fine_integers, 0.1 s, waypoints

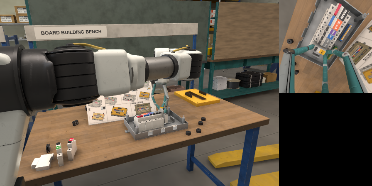R 506 -654 92, -1 0 -100, 100 0 -1, 28, tips 0 -51 201, 5 1 200, -5 1 199. Base. Camera -373 -204 497, 89 -33 -30, -35 -93 -3
50616,-65378,9165,-22157,-22118,90,2842,0,-5085,20112,548,79,19975,-538,84,19941,0,0,0

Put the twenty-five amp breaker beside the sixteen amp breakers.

50620,-64983,7760,-22115,-22249,25,3277,0,-1763,19643,-1088,-2283,18759,1116,-2287,18708,-3,-40,0
